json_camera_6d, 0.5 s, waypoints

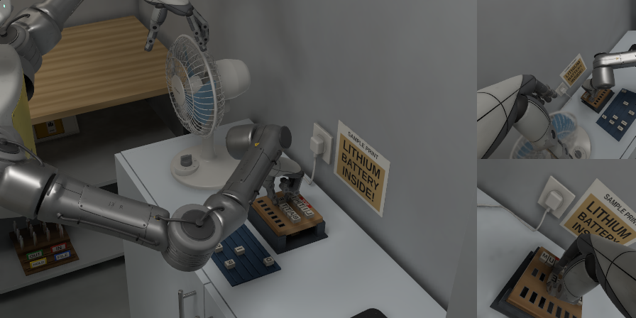R 106 96 1854, -1 83 56, 89 -25 38, 6, tips 16 34 134, 17 65 135, 7 49 68, -11 47 60. L -142 -256 1710, -1 83 56, -99 8 -14, 104, tips 9 10 133, 25 -112 135, 6 -113 135, -11 -113 131. Base. Camera 1990, 1 -83 -56
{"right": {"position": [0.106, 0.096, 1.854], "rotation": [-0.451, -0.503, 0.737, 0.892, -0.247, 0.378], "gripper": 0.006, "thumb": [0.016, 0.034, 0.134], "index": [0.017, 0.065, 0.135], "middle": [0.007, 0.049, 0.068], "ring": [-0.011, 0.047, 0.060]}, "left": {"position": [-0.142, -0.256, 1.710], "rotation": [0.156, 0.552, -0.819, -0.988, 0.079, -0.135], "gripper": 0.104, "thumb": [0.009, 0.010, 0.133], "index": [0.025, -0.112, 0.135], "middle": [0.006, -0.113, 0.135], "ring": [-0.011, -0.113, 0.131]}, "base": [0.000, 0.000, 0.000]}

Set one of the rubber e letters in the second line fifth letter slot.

{"right": {"position": [0.106, 0.101, 1.858], "rotation": [-0.447, -0.505, 0.739, 0.895, -0.245, 0.374], "gripper": 0.000, "thumb": [0.017, 0.050, 0.129], "index": [0.020, 0.050, 0.129], "middle": [0.007, 0.049, 0.067], "ring": [-0.011, 0.047, 0.060]}, "left": {"position": [-0.142, -0.256, 1.710], "rotation": [0.156, 0.553, -0.819, -0.988, 0.078, -0.136], "gripper": 0.104, "thumb": [0.009, 0.010, 0.133], "index": [0.025, -0.112, 0.135], "middle": [0.006, -0.113, 0.135], "ring": [-0.011, -0.113, 0.131]}, "base": [0.000, 0.000, 0.000]}
